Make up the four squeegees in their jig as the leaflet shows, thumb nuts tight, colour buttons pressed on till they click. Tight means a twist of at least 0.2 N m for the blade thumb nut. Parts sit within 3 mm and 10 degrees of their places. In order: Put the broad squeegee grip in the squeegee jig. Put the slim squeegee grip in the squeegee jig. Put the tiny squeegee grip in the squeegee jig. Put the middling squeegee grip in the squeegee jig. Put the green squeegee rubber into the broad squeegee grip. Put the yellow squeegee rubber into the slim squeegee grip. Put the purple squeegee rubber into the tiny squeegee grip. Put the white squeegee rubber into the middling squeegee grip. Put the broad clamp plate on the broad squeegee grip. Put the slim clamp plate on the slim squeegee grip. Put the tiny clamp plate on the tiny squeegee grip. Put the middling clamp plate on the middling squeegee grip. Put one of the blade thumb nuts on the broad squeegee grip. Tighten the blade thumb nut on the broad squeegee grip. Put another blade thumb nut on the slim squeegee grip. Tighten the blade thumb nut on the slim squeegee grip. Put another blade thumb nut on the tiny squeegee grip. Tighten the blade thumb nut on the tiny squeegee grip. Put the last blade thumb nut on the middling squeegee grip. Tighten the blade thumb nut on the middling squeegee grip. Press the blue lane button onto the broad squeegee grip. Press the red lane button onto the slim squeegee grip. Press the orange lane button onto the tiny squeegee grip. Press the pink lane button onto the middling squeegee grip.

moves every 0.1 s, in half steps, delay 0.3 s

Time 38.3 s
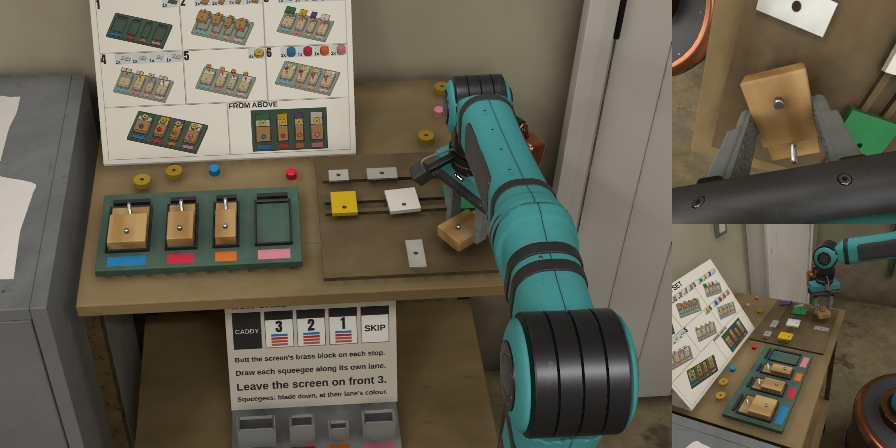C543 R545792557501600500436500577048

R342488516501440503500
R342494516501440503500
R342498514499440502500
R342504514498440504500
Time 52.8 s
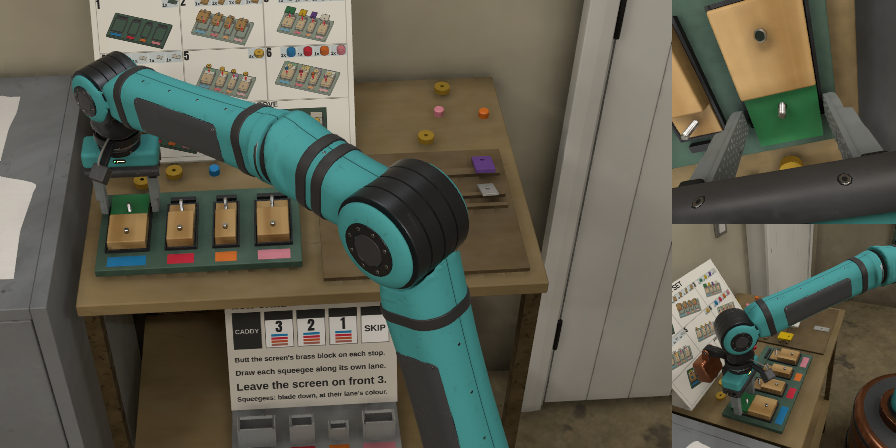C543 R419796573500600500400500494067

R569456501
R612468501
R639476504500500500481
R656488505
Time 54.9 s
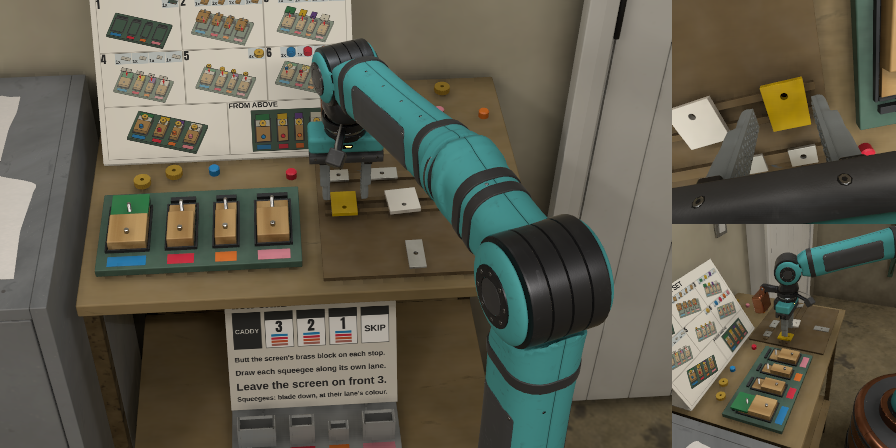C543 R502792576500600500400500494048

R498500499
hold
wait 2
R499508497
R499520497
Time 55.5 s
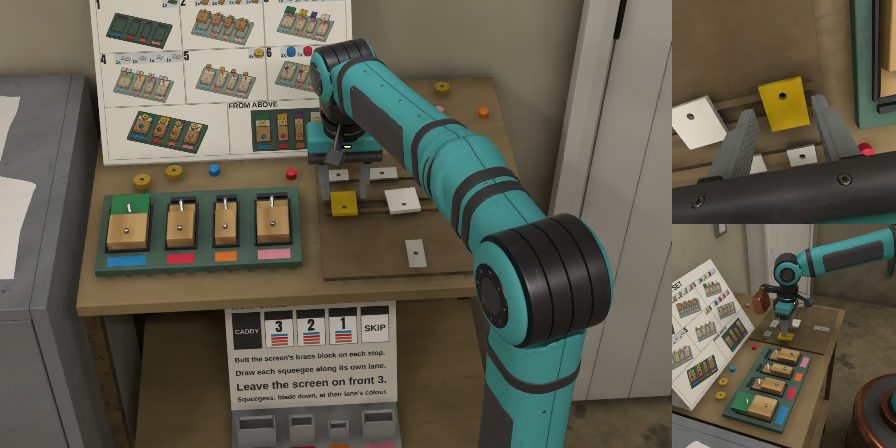C543 R502792576500600500400500494048

R499526497
R501524498
R501518498
R501512498
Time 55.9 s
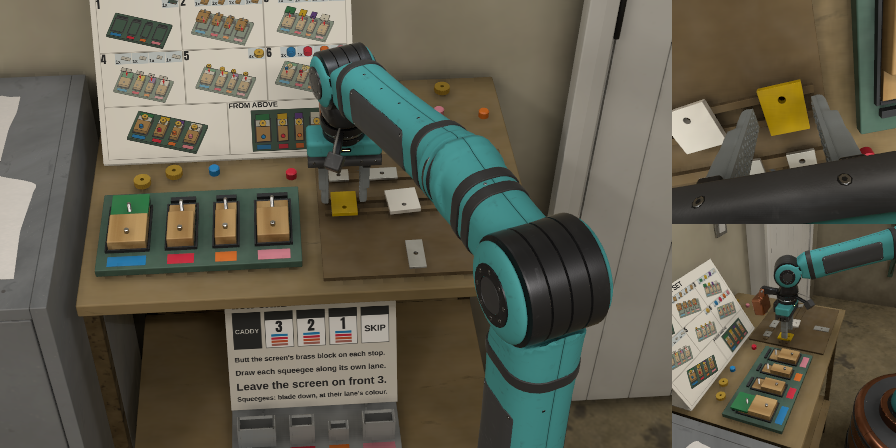C543 R502794576500600500400500494048

R500506500
hold
hold
R501498498500500500460
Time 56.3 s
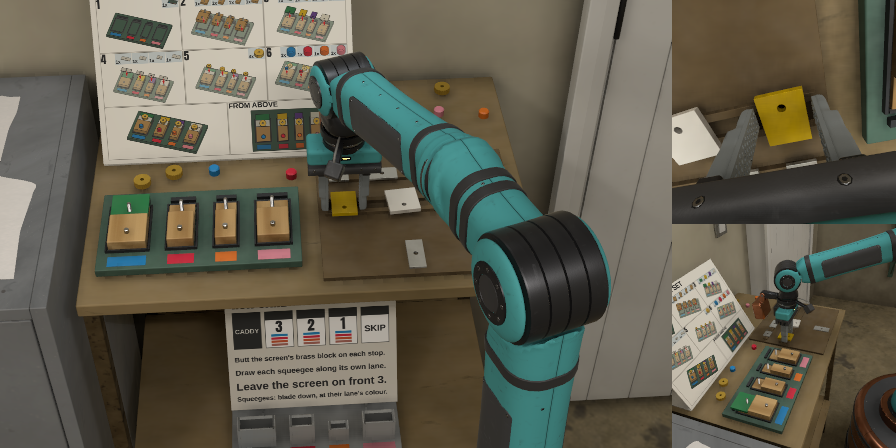C543 R502798576500600500400500494048

R501498498500500500460
R501498498500500500460
R501498498500500500490
R501498498500500500490
R501498498500500500490
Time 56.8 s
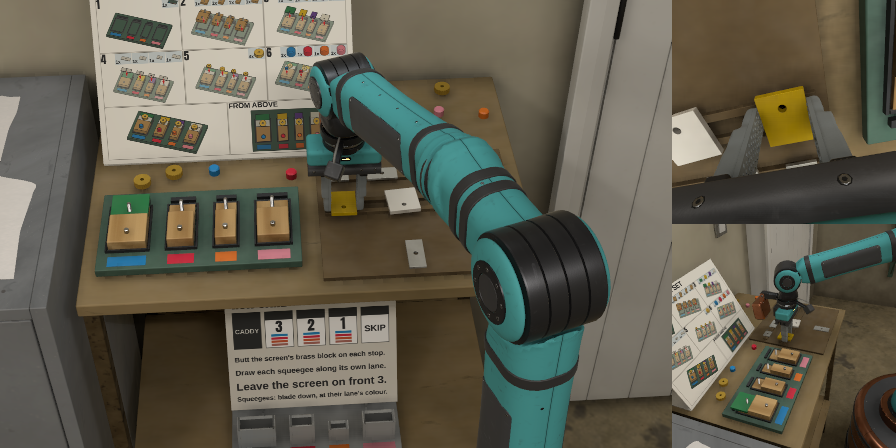C543 R502798576500600500400500494040

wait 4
R501492498
R498484499
R481466499
R456452497
R415444495
R381446494
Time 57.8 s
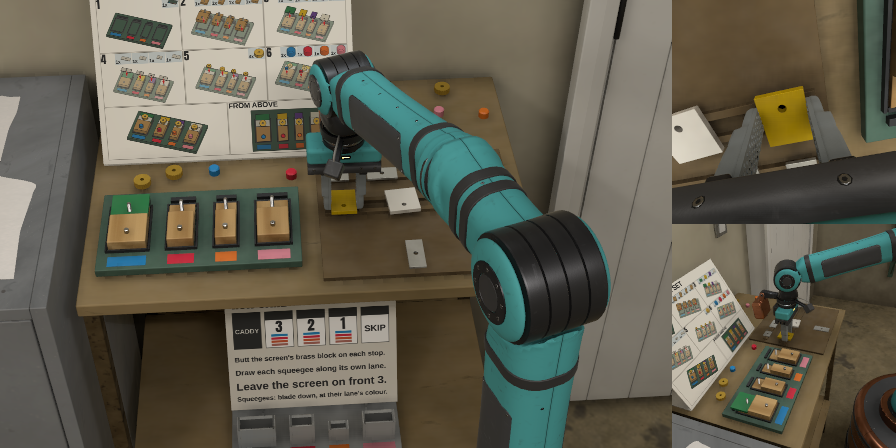C543 R502797576500600500400500494039

R357454494
R349464493
R346474494499498502500
R344484493
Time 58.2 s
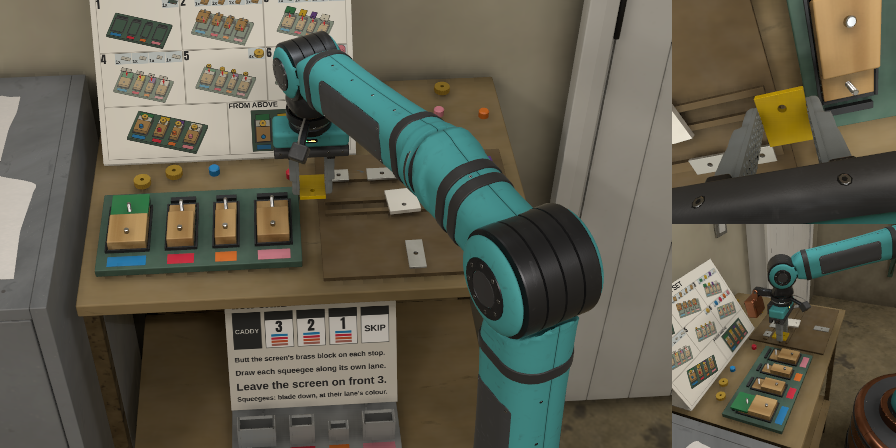C543 R486788575500600500400500494039

R344496493
R352508492
R381522494
R419532496
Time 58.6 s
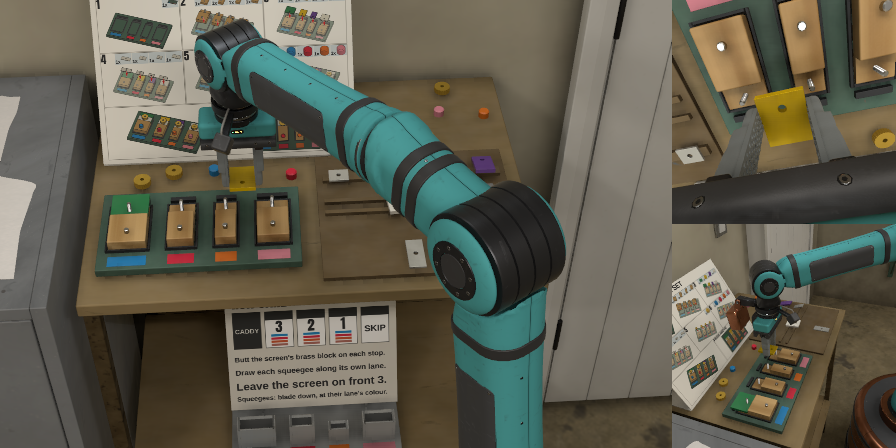C543 R460784575501600500400501493039

R460526498
R486512498
hold
R503498499
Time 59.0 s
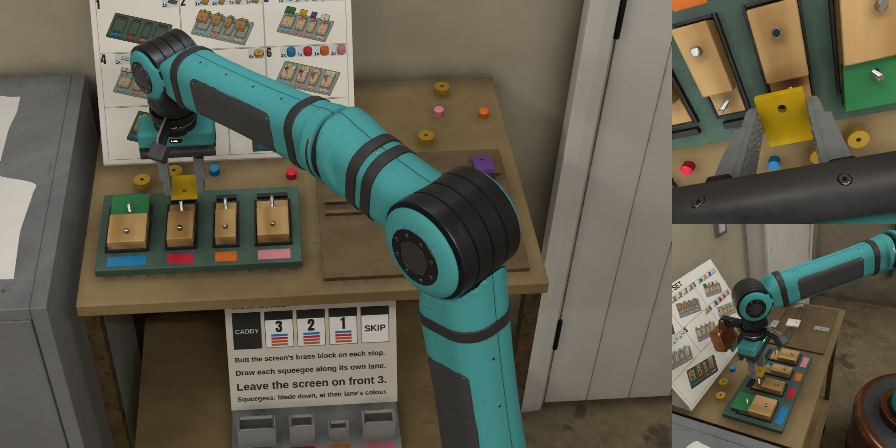C543 R440788574500600500400500493039

hold
hold
hold
R504496500
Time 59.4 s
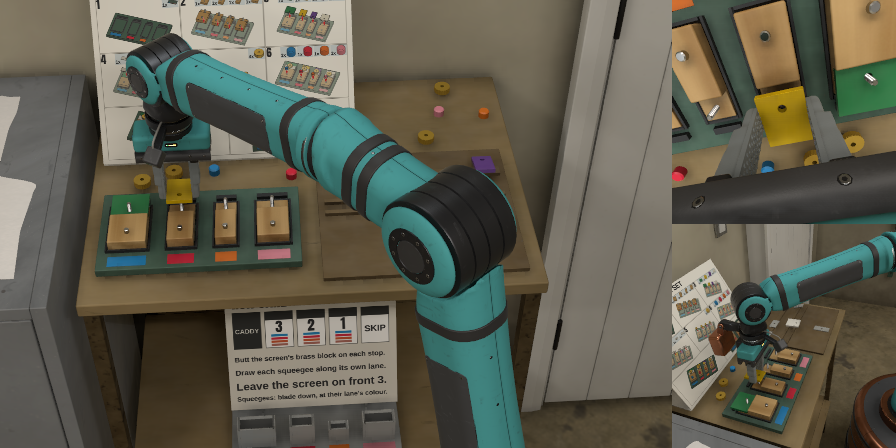C543 R438789574500600500400500493039

hold
R504496500
hold
hold
R503500499
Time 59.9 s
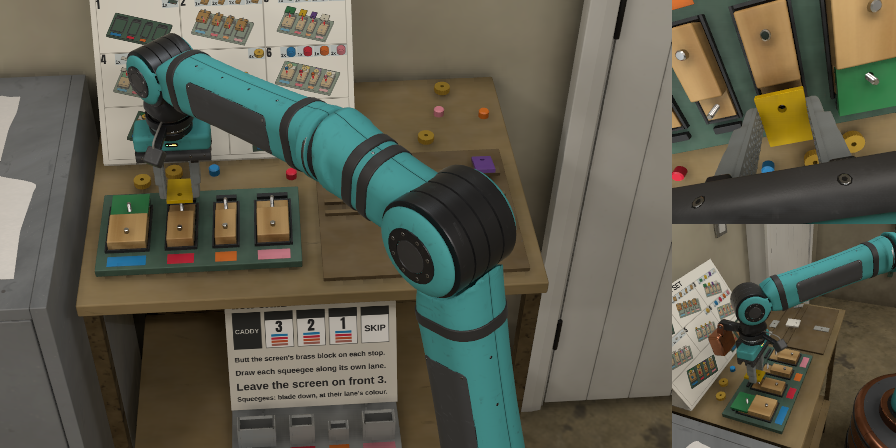C543 R439789574500600500400500493039

R504504502
R504508502500502500500
R504512502
R503518499
R503524499
R503526499
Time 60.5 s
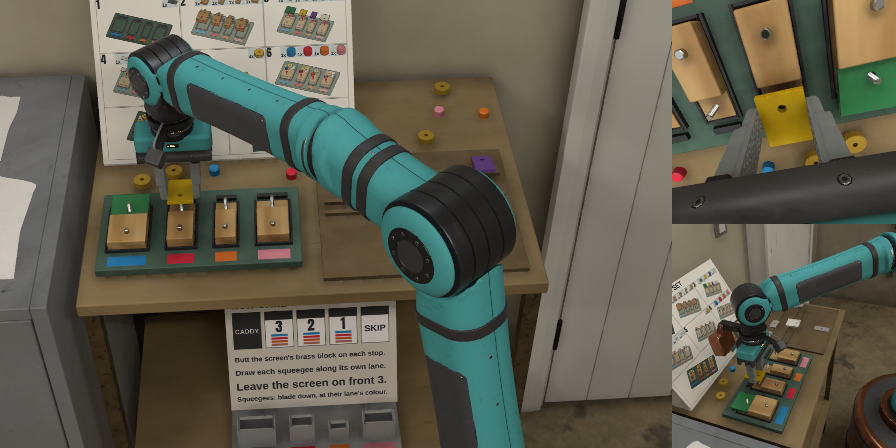C543 R439790574500600500400500493039

R503522499
hold
hold
R501498498
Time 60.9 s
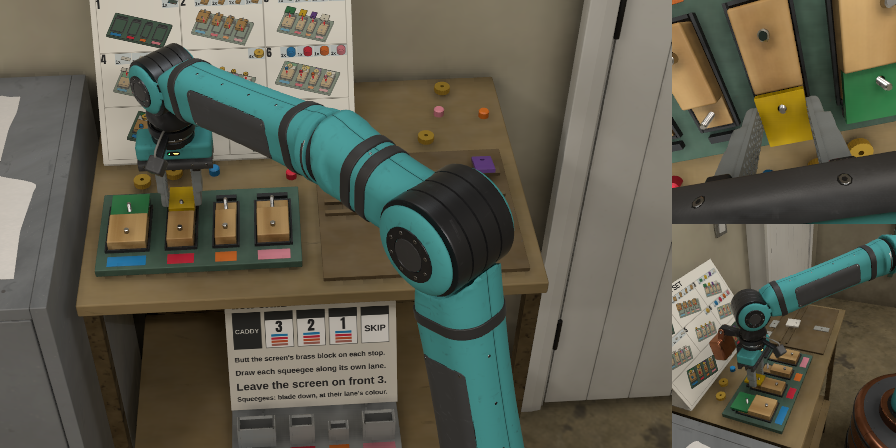C543 R439794574500600500400500494039

hold
hold
hold
R503498499500500500514
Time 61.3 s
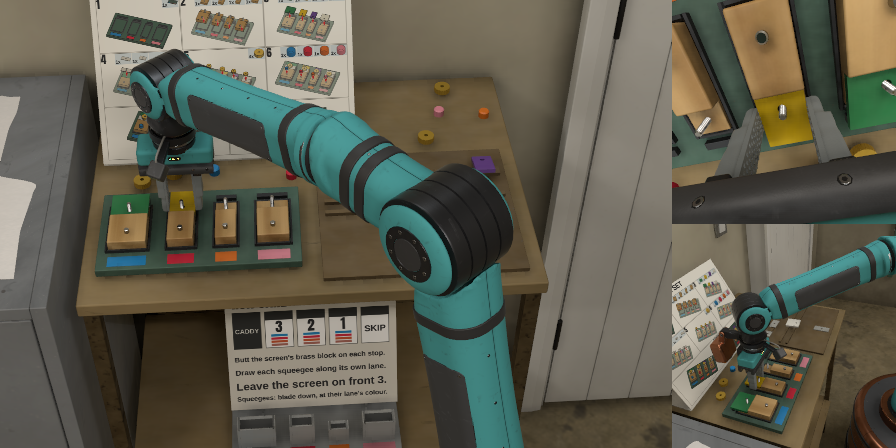C543 R439796574500600500400500494039

R503498499500500500510
hold
hold
hold
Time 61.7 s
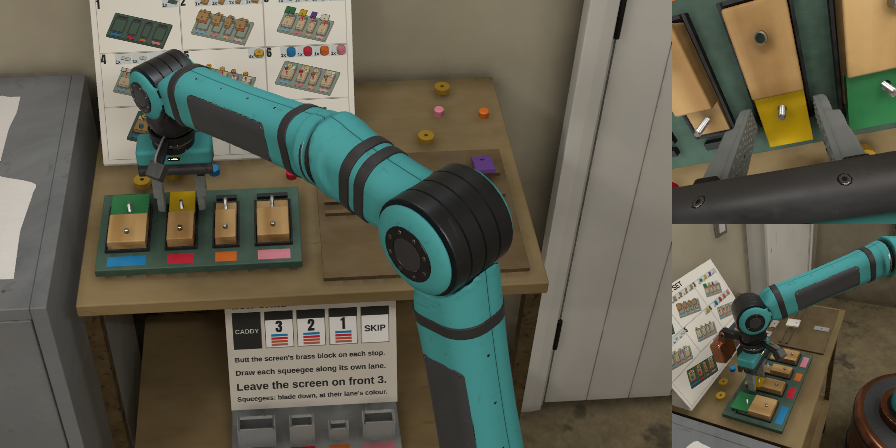C543 R439796574500600500400500494052

hold
R503484499
R503470499
R503456499
R508450501
R532452507
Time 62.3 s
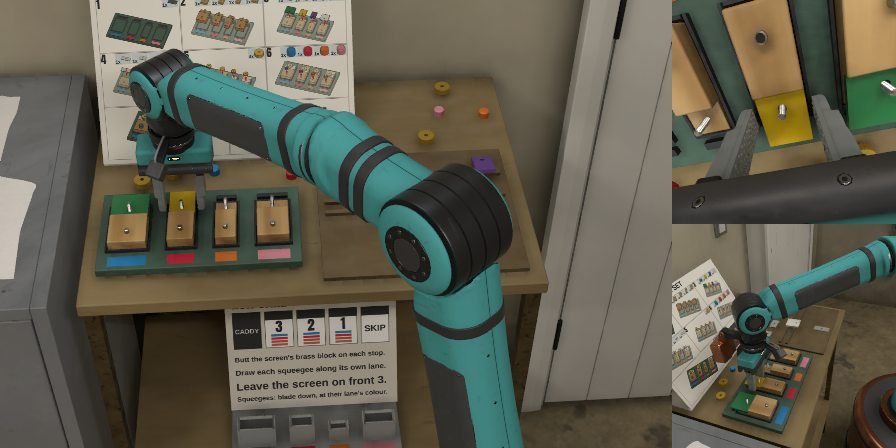C543 R439795574500600500400500494049

R566456514496500500500
R607466523494500500500
R635474530491500501491
R650484535492500499500
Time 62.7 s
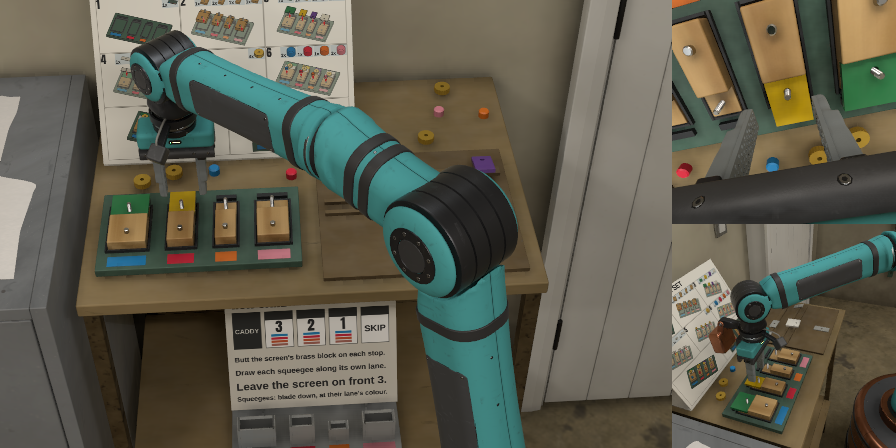C543 R441788575500600500400500494049

R655490534492500499500
R654494536490500498500
R655496534490500498500
R655500534490502498500
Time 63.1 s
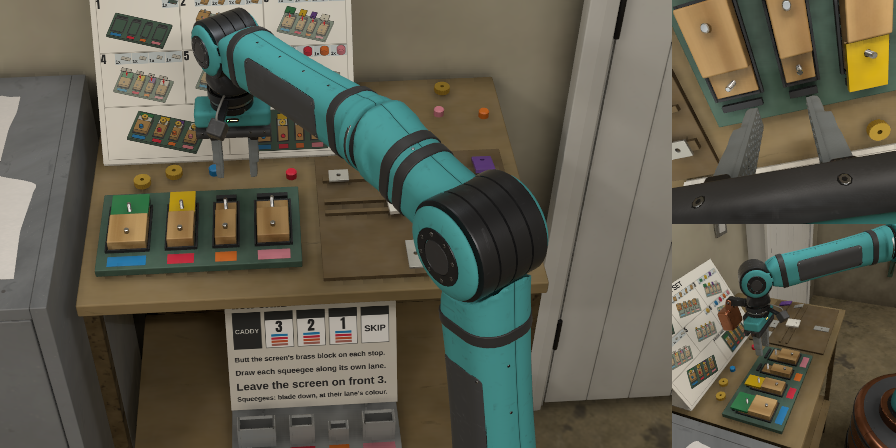C543 R464784580500600495400499494040

R654502536491500496500
R654504536493500497500
R654506536493500497500
R655508534490500498500
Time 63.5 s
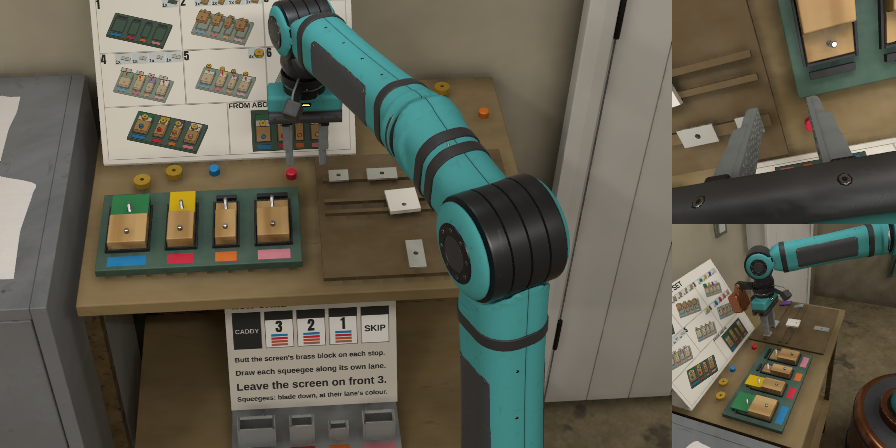C543 R487783586500599489400499494040

R655508534490500498500
R654512536491500496500
R652514535491500496500
R652520535491500496500
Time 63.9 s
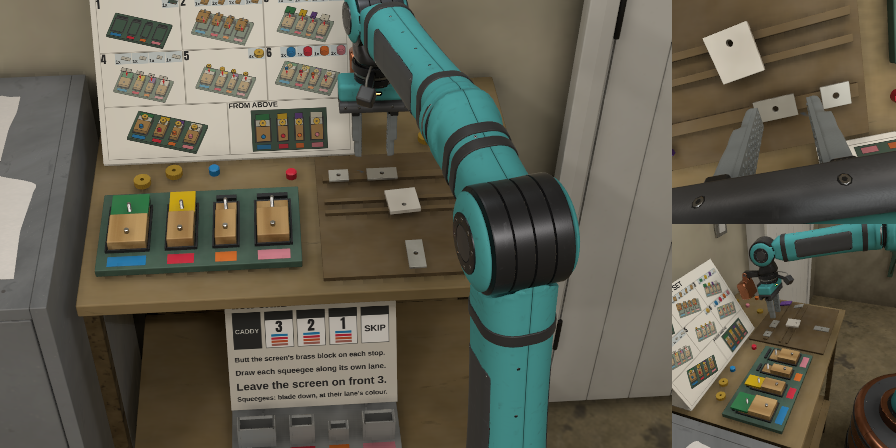C543 R517785593500599483400499495040

R647524533493500497500
R623532528493500497500
R591532521
R551524513
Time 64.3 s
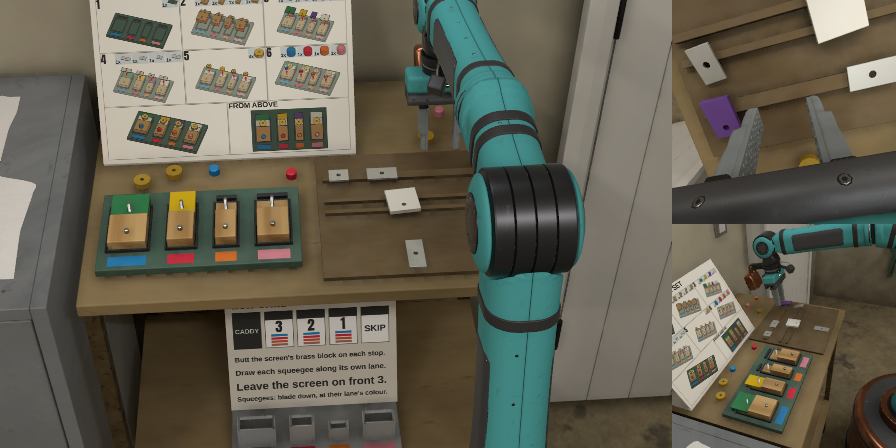C543 R540787599501598478400500495040

hold
hold
hold
R499498497
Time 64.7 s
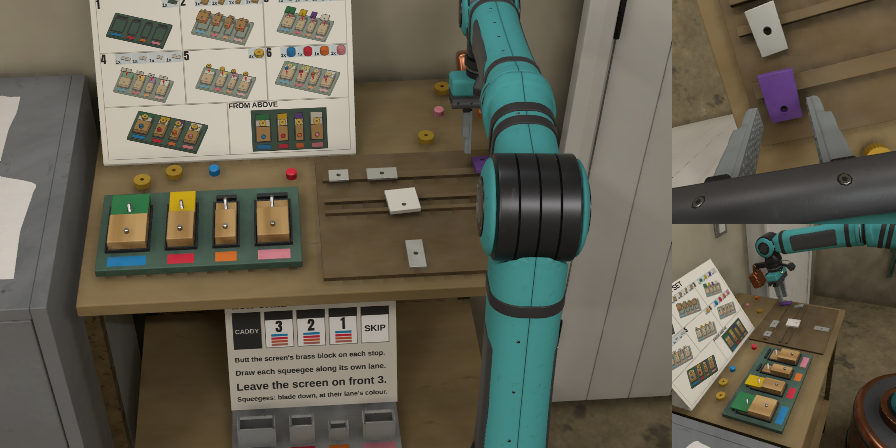C543 R559793603502597475400500495040

hold
R497498497
R495498496
hold
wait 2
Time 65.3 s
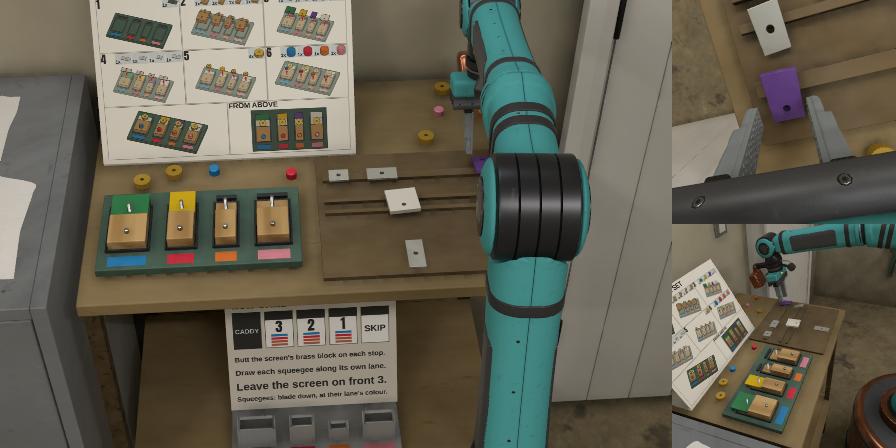C543 R559793603502597475400501495040

R500504496
R500512494499500497500
R499522491
R500524489
R499520491
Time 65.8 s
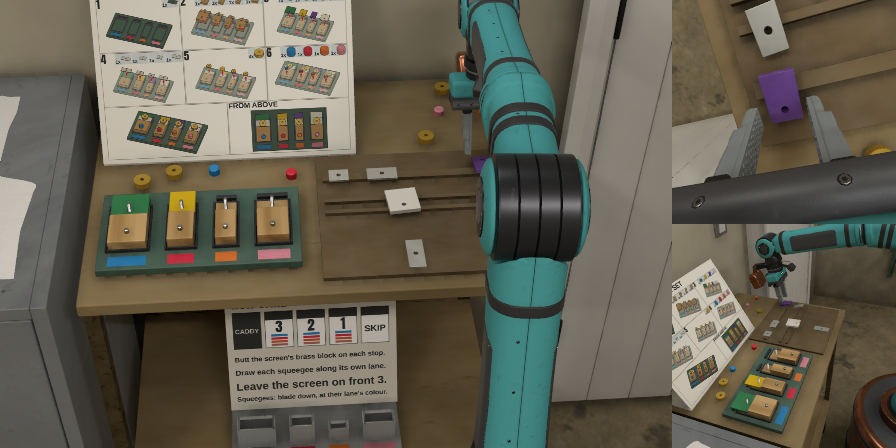C543 R559793603502597475400501495040

R500512494
R500506496
hold
hold
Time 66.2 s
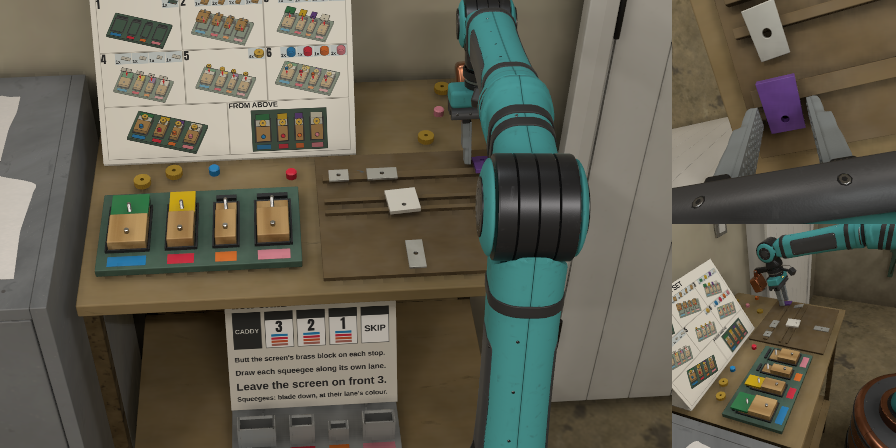C543 R559798602503597474400502495040

hold
R499498497500500500460
hold
hold
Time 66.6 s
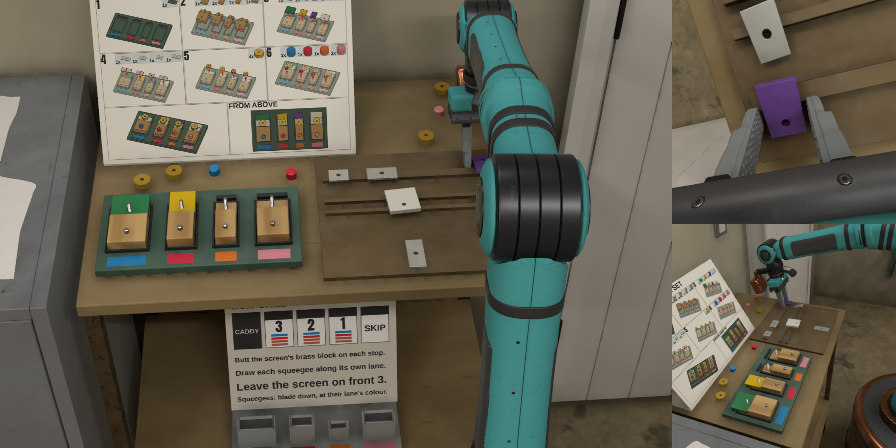C543 R559799602503597474400502495040

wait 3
R497486501
R494472504502498501500
R475460498502482505500
R451456488502460512500
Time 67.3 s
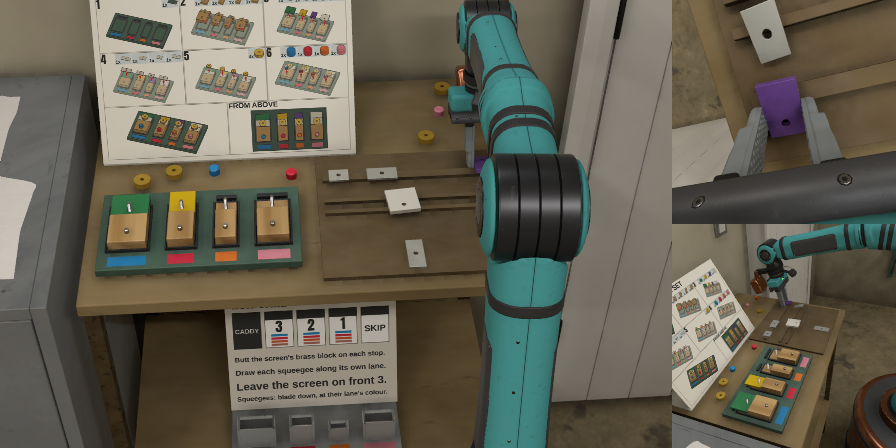C543 R559799602503597474400502495031

R415458475503428519500
R388464468505406524500
R372470464506392526500
R368476462506388526500
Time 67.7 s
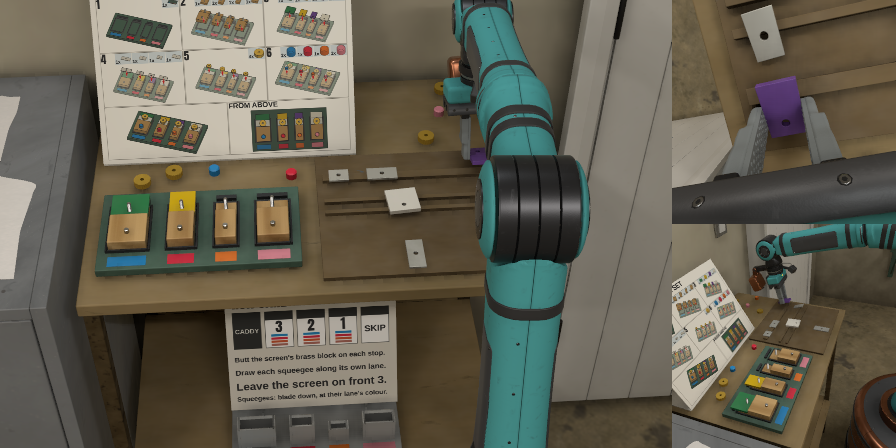C543 R556794602503597475401500486031

R368480464507386525500
R366484463507386525500
R366486463506386522500
R366488463507386520500
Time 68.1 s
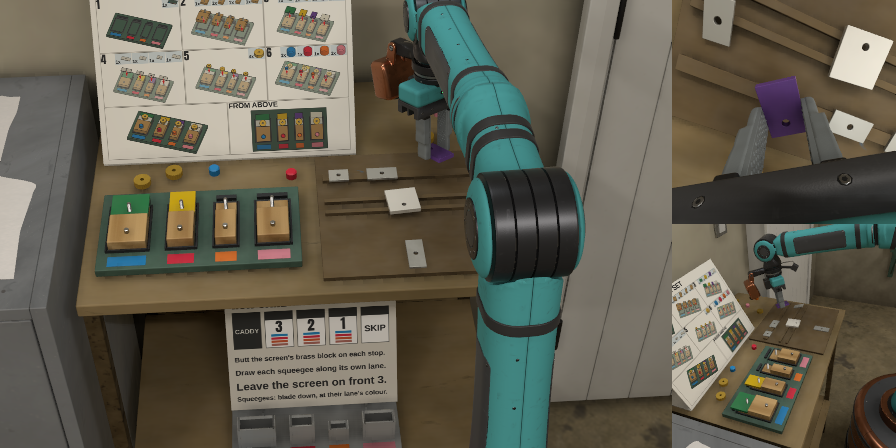C543 R535788596503598480428489432031

R366490463508386518500
R367490461506384516500
R366494463507384514500
R368496464507384514500
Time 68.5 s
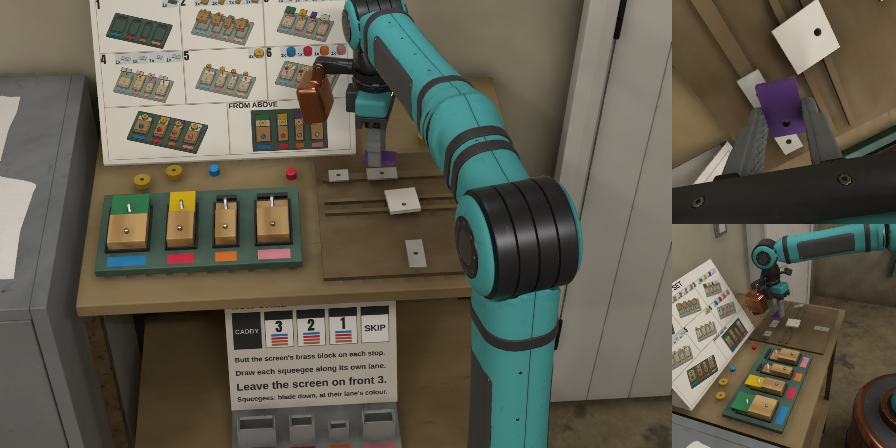C543 R512786590503599486490486401031

R368498464508384512500
R368502464507384509500
R368506464508384508500
R371512466508388508500
